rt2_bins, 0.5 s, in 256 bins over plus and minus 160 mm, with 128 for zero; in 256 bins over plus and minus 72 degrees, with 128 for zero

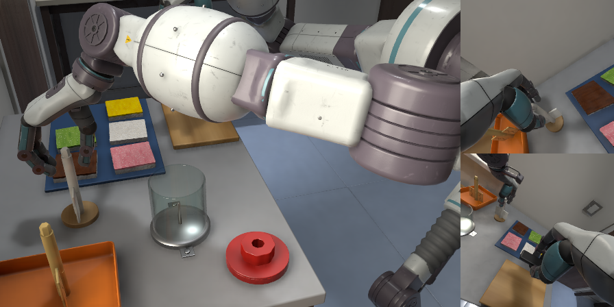R 456 -561 228, -1 -1 -100, 93 -38 0, 21, tips 22 36 153, 30 78 155, 6 79 154. L 797 -431 132, 0 0 -100, -93 36 0, 37, tips 21 -29 154, 30 -86 155, 6 -86 154. Base. Camera 966 285 599, -49 -67 -56, -80 60 0

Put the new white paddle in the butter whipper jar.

0 128 128 128 128 128 128 241 128 128 128 128 128 128 128 128 128 128 128 123 128 128 128 177 128 128 128 128 128 128 128 128 128 128 128 128
